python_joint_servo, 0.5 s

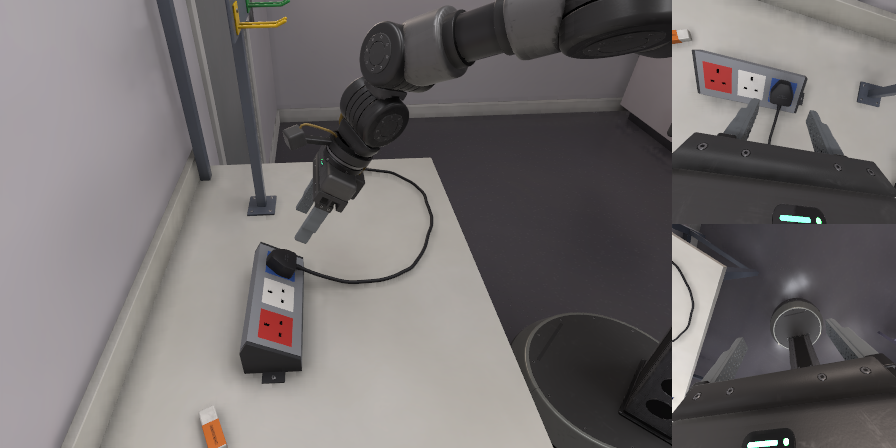R joints 126 -4 -105 94 -69 34 -170, 456 30 1125, 0 0 -100, 0 -100 0, 110. L joints -35 113 7 89 -44 -7 150, 496 719 998, 36 36 -86, 71 -71 1, 66. Torso joints 752. Camera 75 1091 1428, 54 -57 -62, -74 -68 -2
right.servo_j([2.192, -0.070, -1.837, 1.648, -1.204, 0.595, -2.967])
right.gripper.move(0.110)
left.servo_j([-0.607, 1.980, 0.125, 1.559, -0.777, -0.119, 2.623])
left.gripper.move(0.066)
torso.move(0.752)

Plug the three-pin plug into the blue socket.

right.servo_j([2.192, -0.070, -1.836, 1.649, -1.204, 0.594, -2.966])
left.servo_j([-0.598, 1.981, 0.122, 1.564, -0.787, -0.118, 2.627])
